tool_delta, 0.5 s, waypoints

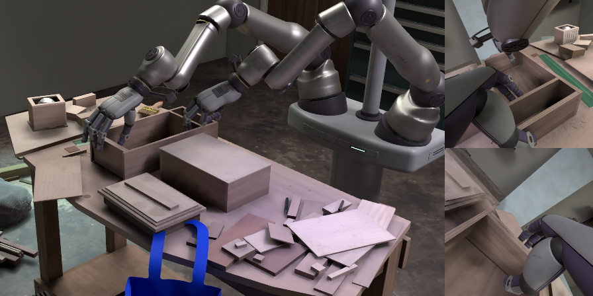R -265 725 1555, -26 96 -3, -65 -20 -74, 59, tips 17 16 137, 26 93 139, 6 90 139, -17 110 134. L -32 715 1686, -25 93 28, 82 5 57, 69, tips 17 -7 137, 26 -93 138, 5 -93 138, -11 -28 78. Camera 790, 2 42 91, 100 -4 0

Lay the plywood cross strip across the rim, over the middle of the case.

R498503489499500500509t500493500i500501499m500504499r499504500 L500500500500500500499t500498500i500499500m500500499r500498509
